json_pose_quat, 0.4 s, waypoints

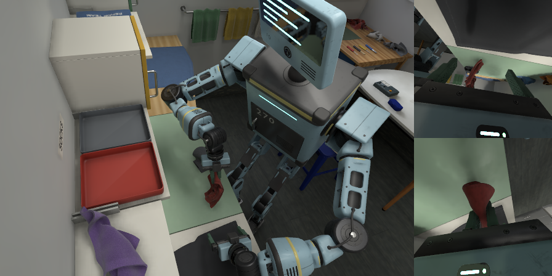R 379 -41 112, 14 33 -93, -80 59 9, 14. L 502 134 79, -36 -66 -67, 88 -48 0, 110. Base. Camera 854 272 1012, -51 -42 -75, -72 69 10
{"right": {"position": [0.379, -0.041, 0.112], "rotation": [0.136, -0.437, 0.881, 0.119], "gripper": 0.014}, "left": {"position": [0.502, 0.134, 0.079], "rotation": [0.210, 0.784, 0.466, -0.351], "gripper": 0.110}, "base": [0.000, 0.000, 0.000]}

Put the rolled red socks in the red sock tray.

{"right": {"position": [0.383, -0.040, 0.128], "rotation": [0.142, -0.319, 0.919, 0.184], "gripper": 0.008}}
